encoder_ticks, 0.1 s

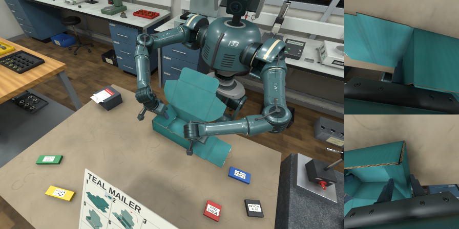R joints 90 17 -110 71 -59 83 34, 450 -65 59, -44 11 -89, 18 -96 -20, 43. L joints 78 32 -99 81 -68 91 56, 397 146 28, -56 -10 -82, 17 -98 0, 3. Torso joints 434. Base. Camera 857 372 719, -50 -46 -74, -70 72 3
3068,2240,797,2850,1378,2994,2433,43,2937,2412,916,2966,1275,3086,2689,3,434,0,0,2048

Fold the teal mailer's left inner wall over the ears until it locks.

3062,2185,750,2829,1342,3015,2490,41,2939,2412,916,2968,1273,3085,2690,0,433,0,0,2048
